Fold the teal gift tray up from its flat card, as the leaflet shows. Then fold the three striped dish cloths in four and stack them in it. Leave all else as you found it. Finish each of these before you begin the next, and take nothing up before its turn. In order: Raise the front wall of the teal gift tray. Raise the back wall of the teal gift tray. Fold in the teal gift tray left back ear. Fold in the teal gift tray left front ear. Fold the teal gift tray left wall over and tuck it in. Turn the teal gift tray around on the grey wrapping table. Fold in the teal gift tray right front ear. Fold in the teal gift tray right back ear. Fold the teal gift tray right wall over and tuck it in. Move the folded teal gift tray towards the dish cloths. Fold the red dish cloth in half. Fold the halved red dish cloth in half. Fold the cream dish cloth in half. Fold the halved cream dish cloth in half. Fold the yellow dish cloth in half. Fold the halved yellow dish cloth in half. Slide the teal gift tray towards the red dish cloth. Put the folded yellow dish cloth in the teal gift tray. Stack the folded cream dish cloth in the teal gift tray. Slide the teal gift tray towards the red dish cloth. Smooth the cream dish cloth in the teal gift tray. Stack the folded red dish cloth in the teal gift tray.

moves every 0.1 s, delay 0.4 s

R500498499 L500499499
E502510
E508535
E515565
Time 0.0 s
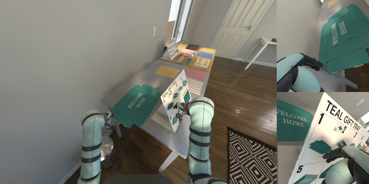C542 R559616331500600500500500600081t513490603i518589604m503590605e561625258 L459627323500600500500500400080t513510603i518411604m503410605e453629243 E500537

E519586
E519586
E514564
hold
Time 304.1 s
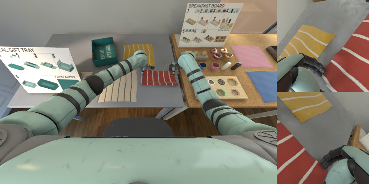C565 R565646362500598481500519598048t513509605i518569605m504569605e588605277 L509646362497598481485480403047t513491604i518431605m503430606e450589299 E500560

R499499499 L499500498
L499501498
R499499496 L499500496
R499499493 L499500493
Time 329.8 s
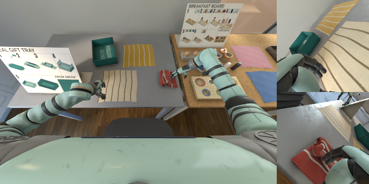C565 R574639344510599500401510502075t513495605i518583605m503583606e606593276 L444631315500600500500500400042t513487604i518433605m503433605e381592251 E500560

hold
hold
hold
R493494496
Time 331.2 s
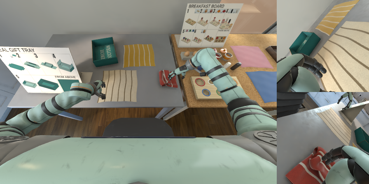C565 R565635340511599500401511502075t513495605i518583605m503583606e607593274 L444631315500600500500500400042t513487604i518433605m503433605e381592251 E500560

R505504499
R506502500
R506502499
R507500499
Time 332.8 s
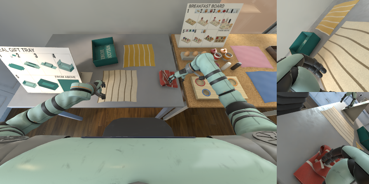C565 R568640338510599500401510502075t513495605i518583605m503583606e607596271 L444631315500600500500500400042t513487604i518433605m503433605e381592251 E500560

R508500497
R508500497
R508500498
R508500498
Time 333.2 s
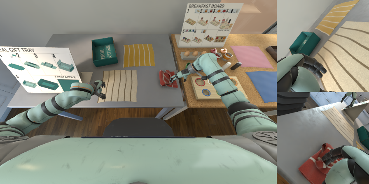C565 R572640338510599500401510502075t513495605i518583605m503583606e608595270 L444631315500600500500500400042t513487604i518433605m503433605e381592251 E500560

R507501498
R506501498
R506500498
R507500498
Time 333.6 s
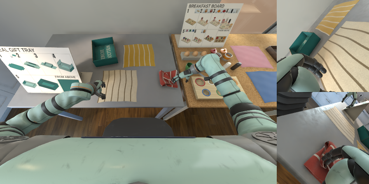C565 R576641337510599500401510502075t513495605i518583605m503583606e610594269 L444631315500600500500500400042t513487604i518433605m503433605e381592251 E500560

R506500499
R504500499
R501499499
hold
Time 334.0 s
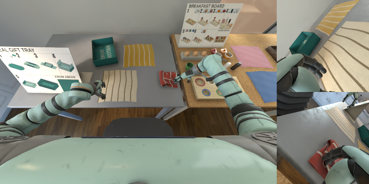C565 R579642336510599500401510502075t513495605i518583605m503583606e610594268 L444631315500600500500500400042t513487604i518433605m503433605e381592251 E500560

hold
hold
hold
hold
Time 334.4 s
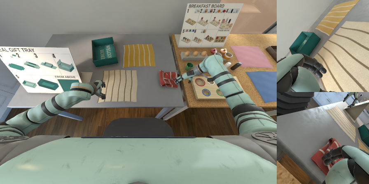C565 R580643336510599500401510502075t513495605i518583605m503583606e611594268 L444631315500600500500500400042t513487604i518433605m503433605e381592251 E500560

hold
R506496498
R512493497500501500500
R508489498
R502484499
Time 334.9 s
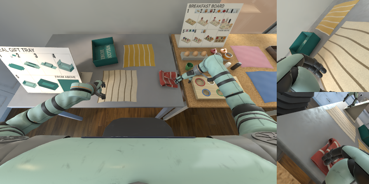C565 R580643336510599500401510502075t513495605i518583605m503583606e611594268 L444631315500600500500500400042t513487604i518433605m503433605e381592251 E500560

R499482500
R496483502
R489489505
R483494507e491504510
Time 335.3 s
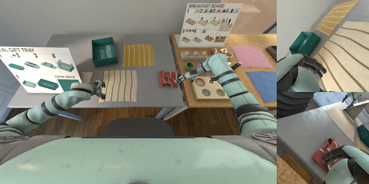C565 R583639336510599500401510502075t513495605i518583605m503583606e613592267 L444631315500600500500500400042t513487604i518433605m503433605e381592251 E500560

R480497508
R479497508
R479497508
R480497508
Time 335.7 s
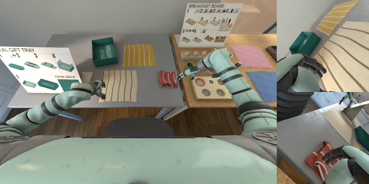C565 R580634338511599500401511502075t513495605i518583605m503583606e614590269 L444631315500600500500500400042t513487604i518433605m503433605e381592251 E500560

R480497508
R481497507
R488497504
hold
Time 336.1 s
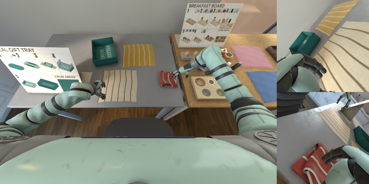C565 R571633342511599499401511502075t513495605i518583605m504583606e609591274 L444631315500600500500500400042t513487604i518433605m503433605e381592251 E500560

hold
hold
R490498492501507501500t500505500i500493501m500495500 L499499498t500499500m500501500
R479496486501514502500t500511500m500489500 L497500498t500492499i500505500m500503499
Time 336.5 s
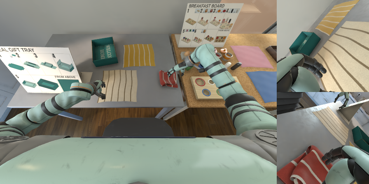C565 R565632344511599499401511502075t513495605i518583605m503583606e605591278 L444631315500600500500500400042t513487604i518433605m503433605e381592251 E500560

R475495484501516502500i500494500 L497500497501500500500t500498500i500502500m500502500
R475495485501516502500t500503500i500497500m500495500e498513484 L497500497t500495500i500504500m500502500
R476495485501517503500t500502500i500497500m500498500 L497501498t500502500i500501500
R476496485501517503500t500503500i500499500 L497501498
R476496484501516502500t501513499i500493500m500495499 L497500497t500502500
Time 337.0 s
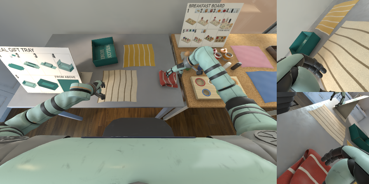C565 R559632341509600499402509516061t513503605i518577606m504576606e606595273 L443631314500600500500500400036t513484604i518435605m503435605e380592250 E500560

R476495484501516502500t500500499i500501500m500499500 L497500497501500500500
R475495484501516503500t500498500i500499500m500501500 L498500498
R476496484501516503500e488515489 L497500498
R476496484501516502500e484516490 L497500497
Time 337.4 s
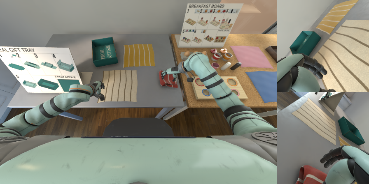C565 R549631335506600499408506538055t513506605i518574606m504572606e606599268 L442632314500600500500500400035t513484604i518437605m503436605e380591249 E500560

R475496485501516502500t500503500i500499500m500497500e482516491 L497501497
R473501486501516502500t500505500i500496500m500495500e477518492 L497502497
R472507488501517500500m500495500e471519492 L496503497
R471508488500517500500t500505500i500496500m500495500e467519490 L496504497501500500500
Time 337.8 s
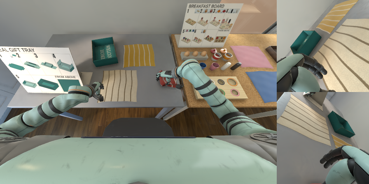C565 R538629329502600500420502560052t513507604i518573606m504572605e602604263 L441633313500600501500501400036t513485604i518437605m503436605e379590247 E500560

R471507488501516501500t500504500i500496500m500496500 L496504497
R471508488501516500500i500495500 L496504497
R471508488501517500500t500507499i500494499m500497499 L496504497
R471508488501517500500t500501500i500498500m500499500e464511490 L496505497
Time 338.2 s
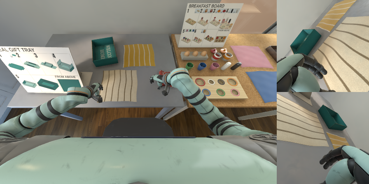C565 R525631322501600500441500581045t513511605i518569606m504567605e588614258 L439634312500600502500502400036t513485604i518437605m503436605e378589245 E500560

R471508489501517500500e472505498 L496504497
R471508489501517500500e477502504 L497504497
R472508489501516501500e473502500 L497504497
R472508488501516501500e466503491 L497504497
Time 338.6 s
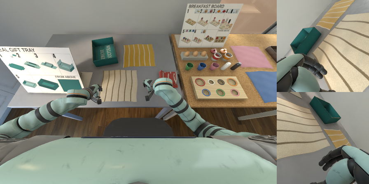C565 R512635318500600501463499593034t513516604i518563605m504563605e572621253 L437637311500600502500502400036t513485604i518437605m503436605e377588243 E500560

R473508488500515500500e465501488 L497505497
R484514492500509500500e483500494 L499513498
R496520497e502500500 L500519499
R502514500e506501501 L501513499
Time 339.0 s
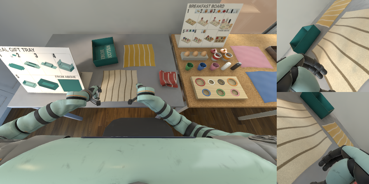C565 R500639314500600502485498599036t513515604i518564606m504563605e563621253 L436639310500600502500502400036t513485604i518437605m503436605e377588241 E500560

R502504500500500501500e503500501 L502503499
hold
hold
L500499499
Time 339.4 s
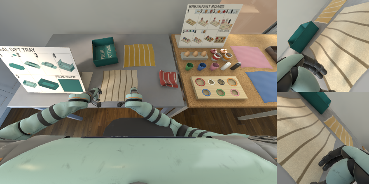C565 R493646311501600502500498600036t513515605i518564606m504563605e556622251 L435646310500600502500502400036t513485604i518437605m503436605e378590239 E500560

R501500499 L501500499
L501501499
R502501499 L501503500
R501501499 L501503500
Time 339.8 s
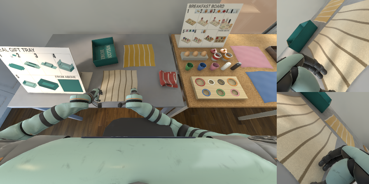C565 R493647311500600502500498600036t513515605i518564606m504563605e556622251 L435647310500600502500502400036t513485604i518437605m503436605e378590239 E500560

L501503499
R500501500 L500504499
L500503499
R501502500t500502500i500497500m500498500 Lt501498501i500502500m500503500
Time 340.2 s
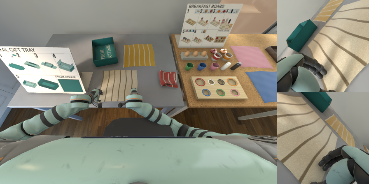C565 R493648311500600502500498600036t513515605i518564606m504563605e556622251 L435648310500600502500502400036t513485604i518437605m503436605e378590239 E500560

R501503501t501508499i500493499m500497499 L500503501t501490499i500507499m500504499
R501503502t502519496i499487497m500493498 Lt502478495i500514497m500507498
R501503503t503530490i499481494m500490497 L500504502t504467489i499520494m501511497
Rt503530489i499482494m500489497 L500503504t504471488i499518494m501511497
